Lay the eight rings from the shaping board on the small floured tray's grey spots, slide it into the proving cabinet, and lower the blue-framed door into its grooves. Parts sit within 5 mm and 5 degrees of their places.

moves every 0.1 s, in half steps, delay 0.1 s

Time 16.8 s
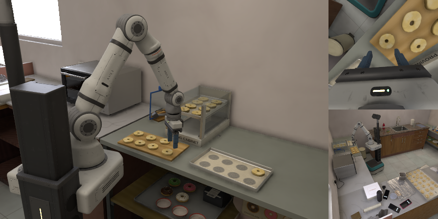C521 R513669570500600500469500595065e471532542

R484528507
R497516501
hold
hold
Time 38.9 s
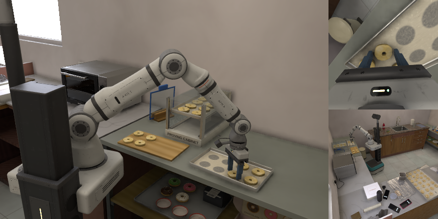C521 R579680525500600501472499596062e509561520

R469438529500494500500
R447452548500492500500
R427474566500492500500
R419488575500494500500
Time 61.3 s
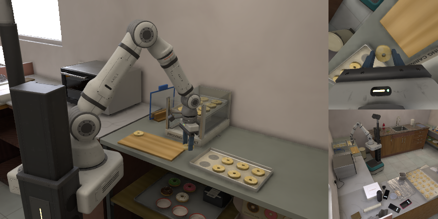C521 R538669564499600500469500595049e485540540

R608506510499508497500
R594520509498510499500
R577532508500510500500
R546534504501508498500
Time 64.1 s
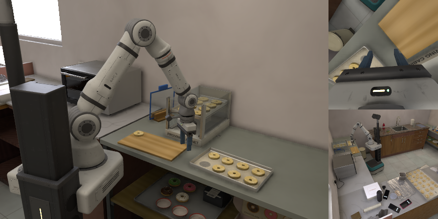C521 R524668564501600500465501594062e476534540

R389498516502492501500
R392498530500490500500
R398496544499490502503
R407496559499490502500
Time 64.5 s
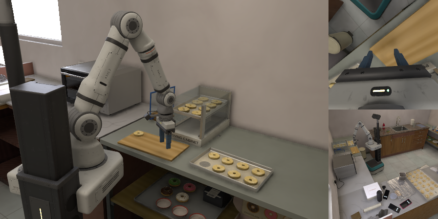C521 R503668569501600500459500591062e466529541

R415496573500490500500
R429498586502490501500
R442498596501490503500
R453498605501490503500
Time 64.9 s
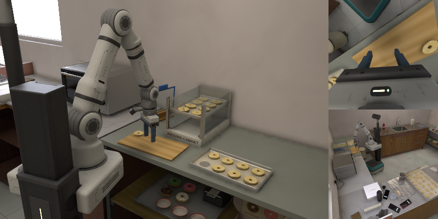C521 R486667585501600500453500588065e456528549

R458498608500492500500
R462498610500492500500
R463500608502492501500
R466514598502492501500
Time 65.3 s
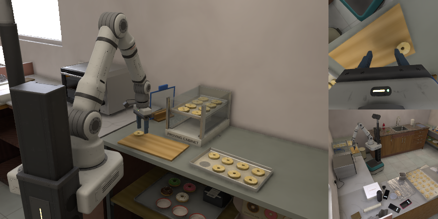C521 R475667611501600499447501585065e450533563

R471528581502492501500
R482532550502494501500
R495528520502496501500
R500516504
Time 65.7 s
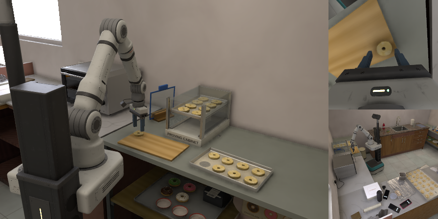C521 R471672623500600500443500582065e449538571

R502506501
hold
hold
R500512500
R497524501
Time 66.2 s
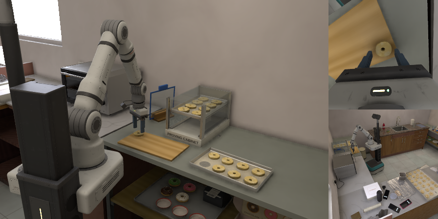C521 R471674623500600500443500582065e450540574

R497530501
R497526501
R500514500
R500504500
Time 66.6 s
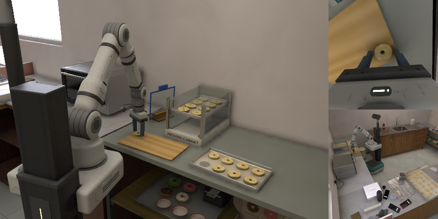C521 R471679623500600500443500582065e451543576

hold
R500500500500500500483
hold
hold
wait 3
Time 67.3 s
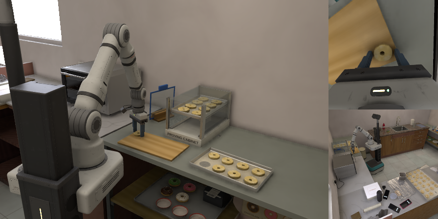C521 R471680623500600500443500582065e451543577

hold
hold
R500498500
R500486500
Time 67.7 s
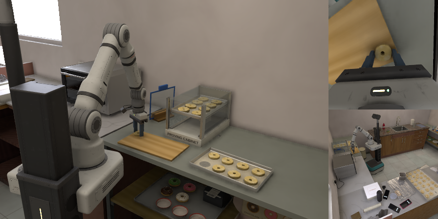C521 R471680623500600500443500582050e451543577

R502472497500502500500
R514452485500506500500
R530440473500510500500
R552454454500510500500
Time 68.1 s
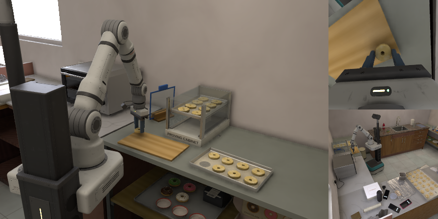C521 R473672621500600500445500584049e451539573

R571478435500510500500
R579494428500512500500
R580498426498510499500
R580500426498510499500
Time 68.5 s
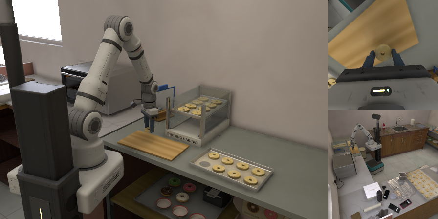C521 R488668607500600501452499588049e456534562

R580502426500510500500
R581502425500510500500
R581500425498510499500
R582500427498510499500
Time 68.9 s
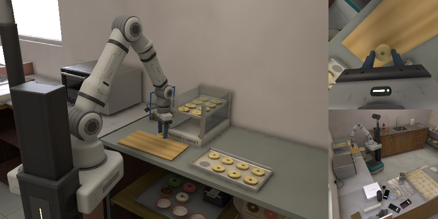C521 R506668591500600501459499591049e465534554

R581502429498510499500
R582502427498510499500
R582502427500510500500
R580502426500510500500
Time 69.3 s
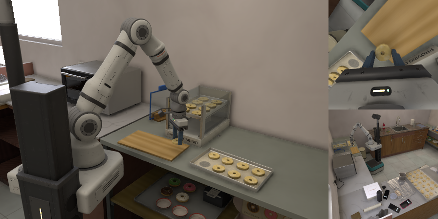C521 R525668573499600500467499594049e477536544

R580502426498510499500
R582502427499510497500
R581504429499510497500
R570518436500510500500
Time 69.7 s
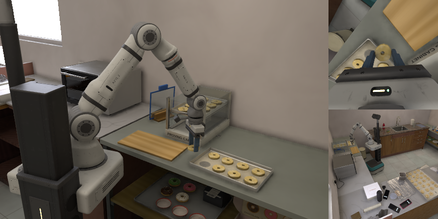C521 R541669559500600500473500596049e484539538

R555530449500510500500
R533534471
R513528489498504499500
R501516498
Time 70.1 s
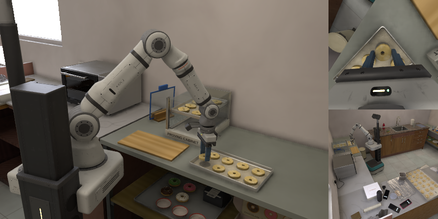C521 R551676549500600500479500598049e494546533

hold
hold
hold
R500510500
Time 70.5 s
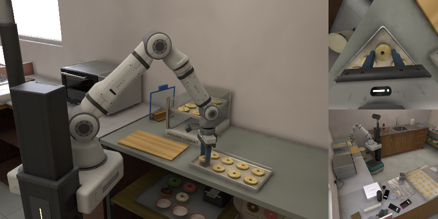C521 R551676549500600500479500598049e494546534

R498520499
R498524499
R498522499501500498513
R498514499
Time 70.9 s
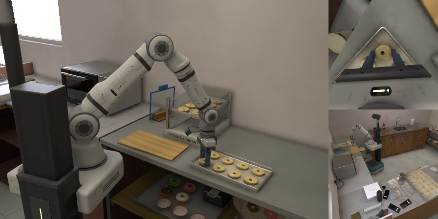C521 R551680549500600500479500598049e496548534

R498504499500500500500
hold
R502496501
R502486501
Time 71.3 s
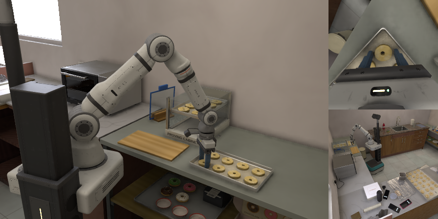C521 R550682549500600500479500598062e496549534

R501474498502502501500
R504462493506512501500
R512458488513522501495
R516470484518528501500
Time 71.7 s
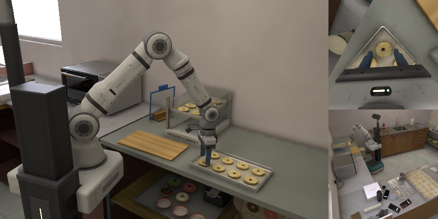C521 R551675548500600503485497599062e494546532

R517484482520532502492
R517496482521534500500
R517498482522534499497
R517500482520532498500
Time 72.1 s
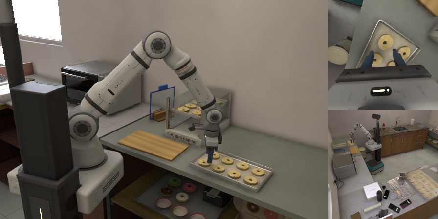C521 R555672544503598520512480597051e494544524

R520500482519532495496
R520500482519532495500
R520498482520534493497
R521500480518534492500
